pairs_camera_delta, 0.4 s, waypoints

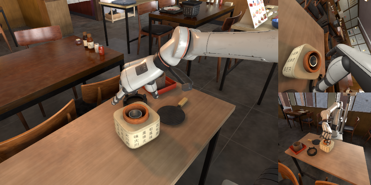R -15 23 736, -8 49 87, -98 15 -17, 100, tips 21 -16 175, 21 148 176, 9 62 105, -14 57 94, -30 55 85. Camera 585, -3 -82 -57

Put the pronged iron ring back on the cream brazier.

position x=-6 y=-52 z=+87 rotation rx=+0.1 ry=+5.2 rz=+3.8 grip=-1 thumb thumb_x=+0 thumb_y=+0 thumb_z=+0 index index_x=+0 index_y=+0 index_z=+0 middle middle_x=+0 middle_y=+0 middle_z=+0 ring ring_x=+0 ring_y=+0 ring_z=+0 little little_x=+0 little_y=+0 little_z=+0
